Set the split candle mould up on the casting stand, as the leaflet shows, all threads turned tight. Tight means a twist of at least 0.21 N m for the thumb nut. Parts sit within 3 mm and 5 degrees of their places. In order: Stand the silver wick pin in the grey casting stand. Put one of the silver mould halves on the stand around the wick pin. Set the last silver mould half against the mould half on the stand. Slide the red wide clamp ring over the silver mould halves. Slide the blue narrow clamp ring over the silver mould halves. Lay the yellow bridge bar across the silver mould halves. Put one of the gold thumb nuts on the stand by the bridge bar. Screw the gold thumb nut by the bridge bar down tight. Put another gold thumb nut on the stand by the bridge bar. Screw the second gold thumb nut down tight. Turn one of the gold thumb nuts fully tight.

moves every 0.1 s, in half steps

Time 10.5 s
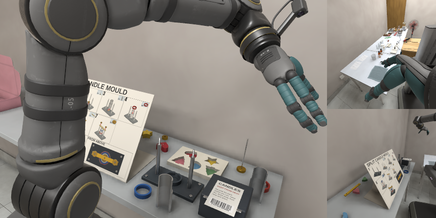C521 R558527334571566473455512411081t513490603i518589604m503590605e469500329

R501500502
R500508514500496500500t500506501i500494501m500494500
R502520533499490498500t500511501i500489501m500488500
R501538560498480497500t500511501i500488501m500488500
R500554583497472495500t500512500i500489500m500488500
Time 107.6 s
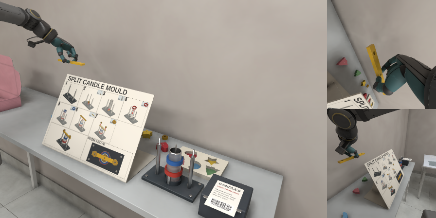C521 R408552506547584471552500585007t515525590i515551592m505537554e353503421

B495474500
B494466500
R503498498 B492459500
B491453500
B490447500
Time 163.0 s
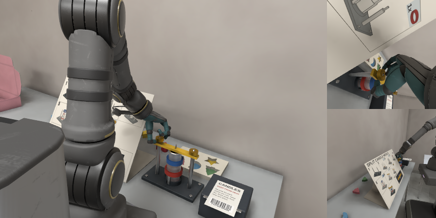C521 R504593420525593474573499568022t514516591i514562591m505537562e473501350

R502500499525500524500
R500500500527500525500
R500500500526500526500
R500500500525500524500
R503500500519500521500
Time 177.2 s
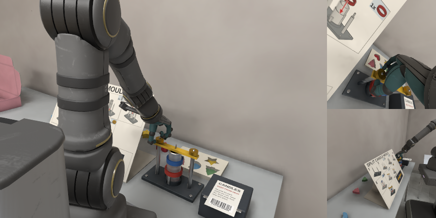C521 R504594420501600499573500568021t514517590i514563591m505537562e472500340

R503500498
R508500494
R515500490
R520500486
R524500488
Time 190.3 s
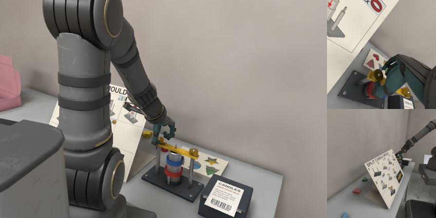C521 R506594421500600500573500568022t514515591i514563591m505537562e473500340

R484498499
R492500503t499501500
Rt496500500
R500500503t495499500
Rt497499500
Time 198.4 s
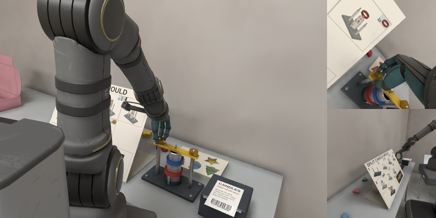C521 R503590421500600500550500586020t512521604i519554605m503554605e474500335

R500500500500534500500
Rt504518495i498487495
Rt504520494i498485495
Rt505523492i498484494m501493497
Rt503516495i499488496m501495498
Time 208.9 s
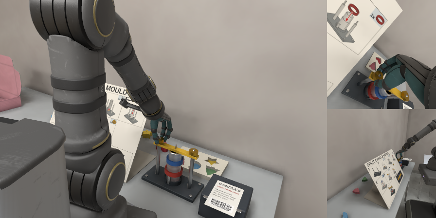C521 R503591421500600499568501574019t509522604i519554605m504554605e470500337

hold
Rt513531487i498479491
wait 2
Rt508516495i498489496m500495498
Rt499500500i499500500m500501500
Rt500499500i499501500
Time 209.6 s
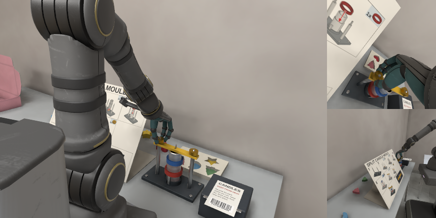C521 R503591421500600500573500569020t508521604i520554605m504554605e470500338

Rt500499500i499502500m500502500
Rt501499500i500502500m500502500
Rt501498500i500503500m500503500
Rt503493500i500508500m500509500
Rt504494500i499507500m500507500
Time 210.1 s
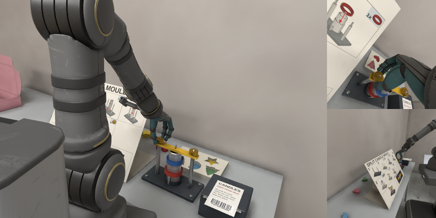C521 R503591421500600500573500569032t509516604i520561606m503561605e470500338

Rt504496500
Rt503500500i499501500m500501500
Ri499500500
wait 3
R500498500500492500500
R500498500500484500500
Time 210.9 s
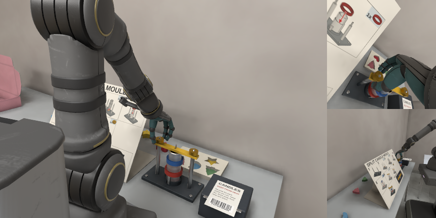C521 R503591421500600500572501569036t513515604i518564606m503564605e470500338

R502500499500472500500
R503500500500464500500
R503500500500460500500
R501500502500460500500
R501500502500468500500
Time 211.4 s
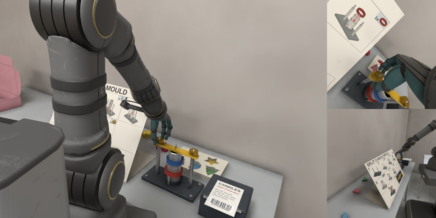C521 R503591421500600499553501585036t513515604i518564606m503564605e471500336

R501500502502476499500
R501500502502486499500
R503500500500492500500
hold
hold
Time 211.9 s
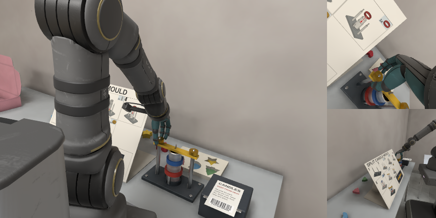C521 R503591421500600500543500590036t513515604i518564606m503564605e473500335

R500500500
Rt500503500i500496500m500497500
Rt500505500i500494500m500495500
Ri500494500m500495500
Rt500504500i500494500m500495500
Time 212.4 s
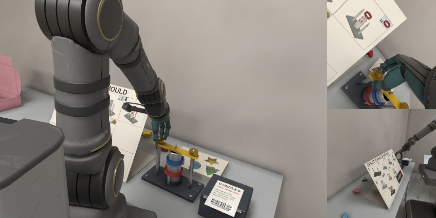C521 R503591421500600500543500590028t513519604i518558606m503560605e473500335

Rt500504500i500494500m500495500
Rt500504500i500498500m500495500
Rt500499500m500495500
Rm500497500
Rt501511497i499489497m500497498
Rt502522494i499483495m500494497
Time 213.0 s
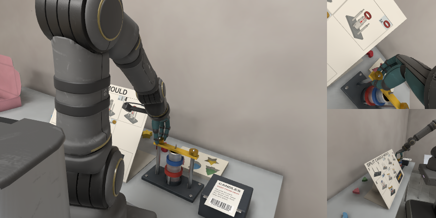C521 R503591421500600500543500590022t513521604i518555606m503554605e473500335

Rt503529490i499478492m500491496
Rt503528490
Rt503528489m501490496
Rt503529488i497479491
hold
hold
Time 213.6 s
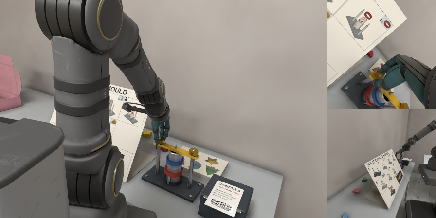C521 R503591421500600500543500590020t512522604i513555605m503553605e473500335

R502500499500514500500t503526491i503480493m500492497
R502500499500528500500t503527489i504478492m500491496
R502500499500538500500t504529488
R500500500500538500500m501491496
R500500500500526500500i498478491
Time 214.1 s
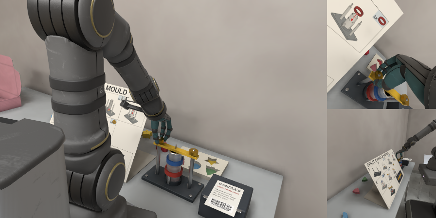C521 R503591421500600500560500580019t510523604i519555606m503553605e470500336

R500500503500514500500
hold
hold
hold
R500500500500514500500
R500500500500528500500t508528489
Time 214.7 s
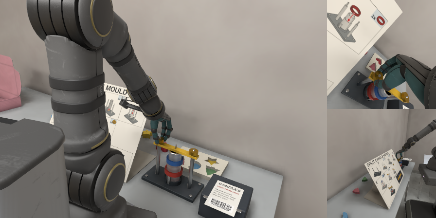C521 R503591421500600500564500577019t509523604i516555606m503554605e470500337

R500498500500538500500
R500498500500538500500
R502498499500528500500t511528489
hold
hold
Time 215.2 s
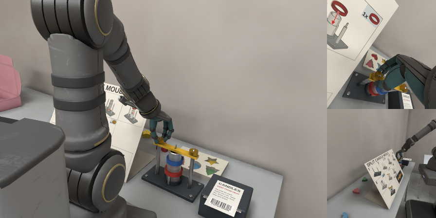C521 R503591421500600500580500561019t507523604i517555606m503554605e470500339

hold
R500500500500514500500t513528489
R500500500500528500500
R500500500500540500500
R500498500500540500500t514529488
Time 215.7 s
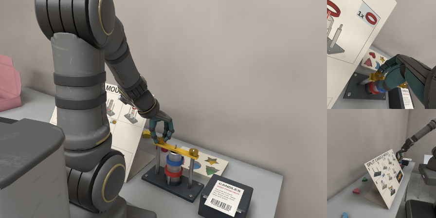C521 R503591421500600500587500550019t507523604i517555606m503554605e470500341

R500498500500528500500
hold
R500500500498506501500t515529488
hold
hold
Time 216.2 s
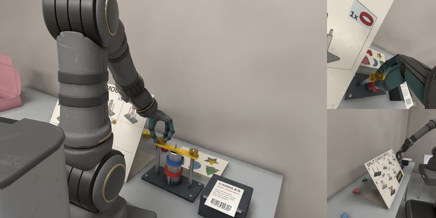C521 R503591421500600500592500539019t507523604i517555606m503554605e471500344

R500498500500502500500t512523493i500483494m500493498
Rt505508498i500494498m500498499
Rt500499500i500501500m500501500
Rt500499500i499501500m500501500
Rt501498500i499502500m500502500
Rt501498500i499502500m500502500
Rt502495500i499505500m500505500
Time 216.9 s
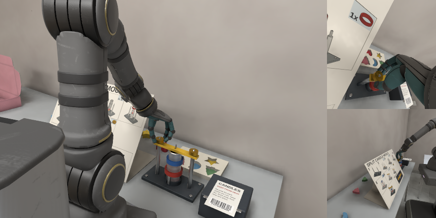C521 R503590421500600500592500539026t507520604i517559606m503557605e471500343

Rt504493500i500508499m500508500
Rt504495500i500506499m500505500
Rt504498501i501502500m500503500
hold
hold
Ri500499500
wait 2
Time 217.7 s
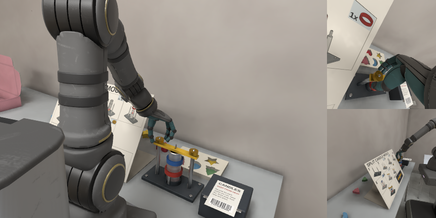C521 R503590421500600500592500539037t512515605i518564606m503564605e471500343

R503500500500492500500
R503500500500484500500
R503500500500474500500t501500500
R501500502500466500500
R501500502500460500500
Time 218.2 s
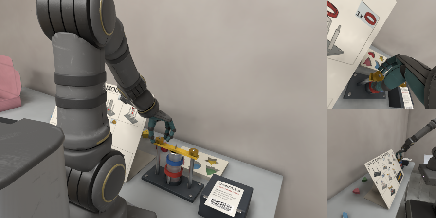C521 R503591421500600500585500553037t513515605i518564606m503564605e470500341

R501498502500458500500
R500500500498458501500
R500500500498458501500
R502500499498456501500
R503500500500456500500
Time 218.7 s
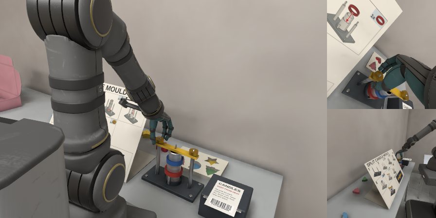C521 R503591421500600499564501577037t513515605i518564606m503564605e470500337

R503500500500456500500
R501500502500458500500
R501500502500458500500
R503500500500458500500
R503500500500458500500
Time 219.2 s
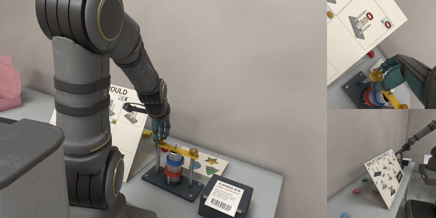C521 R503591421500600499537501593037t513515605i518564606m503564605e474500335

R503500500500460500500
R501500502500466500500
R501502502500474500500
hold
hold
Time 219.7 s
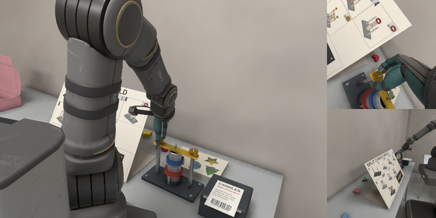C521 R503591421500600500517500599037t513515605i518564606m503564605e480501333

R503500500500498500500
hold
hold
hold
Rt500504500i500496500m500497500
Rt500506500i500494500m500495500
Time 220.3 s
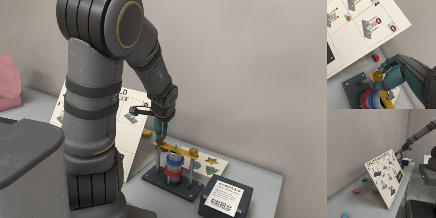C521 R503591421500600500516500599035t513515605i518563606m503563605e480501333

Ri500494500m500495500
Rt500506500i500493500m500495500
Rt500506500i500493500m500495500
Rt500500499i500498500m500495500
Rt500500499i500499499m500495500
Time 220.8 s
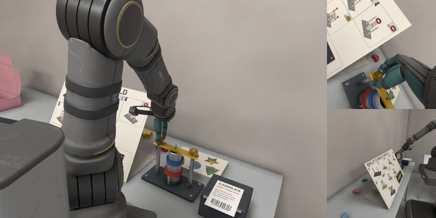C521 R503591421500600500516500599023t513520605i518556606m503555605e480501333

Rm500495500
Rt500508499i500492498m500498499
Rt501519495i499486496m500496497
Rt502524493i499483495m501494497
hold
Ri499483495
Ri499483494m500493497
Rt502523492i499482494
Rt503524492
R500498500498502501500t503525491i500481493
R500498500498514501500
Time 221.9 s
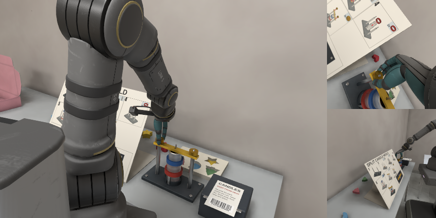C521 R503591421500600500517500599020t513522605i518555606m503553605e480501333

R501498502499526498500t503525491i499481493m501493497
R501498502499536498500t503525491m501492497
R501500502500538500500
R503500500501528502500t506527489i497481492m500491496
Rt508529488i497479491m500490495
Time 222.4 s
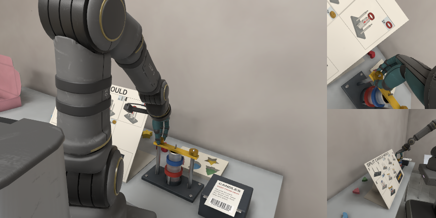C521 R503591421500600499538501593020t509522604i519554606m504554605e474500335

hold
Ri499480492
Rt509530488m500490496
R502498499500502500500
R500498500500514500500
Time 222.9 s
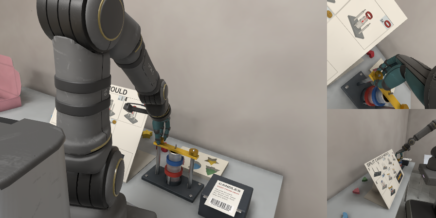C521 R504591421499600500540501592019t510522604i519554606m503552604e474500335

R498498501499526498500
R498498501499538498500t509530488i497479491m501493497
R500498500500538500500
R501498502500528500500t512529488m501492497
hold
